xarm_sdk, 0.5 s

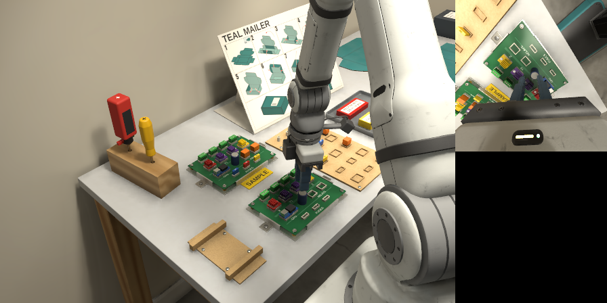R 405 -224 68, 0 0 -100, -82 58 0, 25. Base. Camera -37 409 715, 59 -55 -59, -70 -71 -4
arm.set_servo_cartesian([405.4, -224.1, 68.2, -179.9, 0.0, -125.3])
arm.set_gripper_position(191)
base.move(0.0, 0.0, 0.0)

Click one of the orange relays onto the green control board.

arm.set_servo_cartesian([427.1, -340.6, 67.8, -179.6, 0.1, -183.5])
